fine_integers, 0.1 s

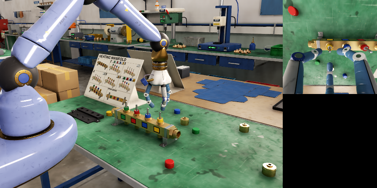R 541 -133 154, 0 0 -100, 50 86 0, 45, tips 0 -32 146, 26 15 147, -26 15 147. Base. Camera -203 -758 506, 68 67 -30, 69 -72 -3
54057,-13335,15449,-8178,-30327,10,4544,0,-3187,14647,2636,1464,14678,-2614,1498,14666,0,0,0

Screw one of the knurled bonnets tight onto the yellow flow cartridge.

54065,-13331,15724,-8167,-30302,9,5252,0,-3398,14644,2982,1671,14711,-2962,1741,14700,-7,10,1
